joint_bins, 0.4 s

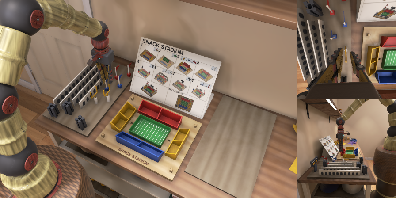R joints -9 11 31 92 0 45 5, 580 88 166, 0 0 -100, 6 -100 0, 22. Torso joints 280. Base. Camera -92 -559 1085, 55 34 -76, 51 -86 -1

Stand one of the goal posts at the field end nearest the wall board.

128 128 128 128 128 128 128 42 128 128 136 128
